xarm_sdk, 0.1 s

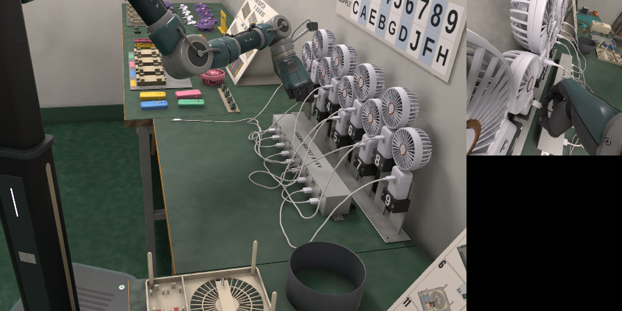R 336 -657 931, 25 -36 -90, -92 -39 -10, 0, tips 17 39 107, 19 52 109, 7 45 62, -10 43 56, -22 42 51. Base. Camera -937 -696 1470, 85 17 -51, 22 -97 4
arm.set_servo_cartesian([335.6, -656.9, 930.8, -173.5, -25.2, -69.8])
arm.set_gripper_position(0)
arm.move_thumb(16.7, 38.6, 106.9)
arm.move_index(18.8, 52.0, 109.4)
arm.move_middle(6.6, 45.4, 62.1)
arm.move_ring(-9.8, 43.0, 55.8)
arm.move_little(-21.7, 41.6, 50.8)
base.move(0.0, 0.0, 0.0)

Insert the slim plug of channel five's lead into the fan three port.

arm.set_servo_cartesian([336.3, -660.0, 938.0, -173.4, -25.7, -69.7])
arm.move_thumb(19.4, 51.7, 99.3)
arm.move_index(22.6, 37.7, 98.9)
arm.move_middle(6.6, 45.7, 62.2)
arm.move_ring(-10.2, 43.6, 55.3)
arm.move_little(-21.3, 41.6, 50.9)
base.move(0.2, -0.2, 0.0)
